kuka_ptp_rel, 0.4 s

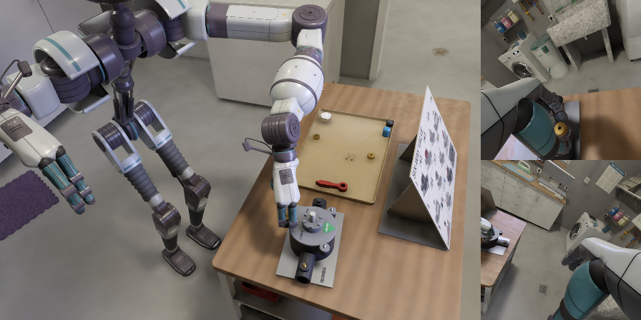R joints 103 94 -42 126 -88 88 -146, 496 -455 1293, 0 0 -100, 100 0 0, 119, tips 21 -14 152, 30 130 154, 6 130 155. L joints 109 34 -98 105 61 -50 39, 719 -49 922, -1 0 -100, -74 68 1, 30, tips 21 -32 154, 34 -83 155, 9 -83 155. Torso joints 463. Base. Camera 1124 -569 1795, -52 49 -69, 76 64 -12

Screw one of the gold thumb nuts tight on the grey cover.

R: PTP_REL {A1 -0.08, A2 0.06, A3 -0.11, A4 -0.02, A5 -0.03, A6 -0.14, A7 -0.06}
L: PTP_REL {A1 -2.66, A2 -5.56, A3 2.50, A4 2.03, A5 -13.95, A6 -25.73, A7 39.85}
L: GRIP(30.6)
